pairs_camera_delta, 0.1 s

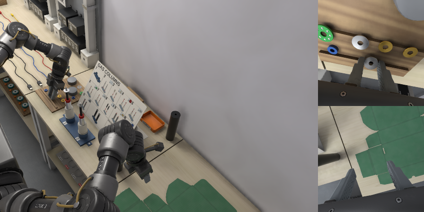R -64 241 1049, 9 57 81, 59 63 -51, 64. L -617 -59 1656, -41 79 45, 66 60 -46, 27. Camera 1255, 13 -69 -72

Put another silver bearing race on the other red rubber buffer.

R: position x=+0 y=+0 z=+0 | L: position x=+22 y=-11 z=-29 rotation rx=+0.7 ry=+1.6 rz=+0.0 grip=-27
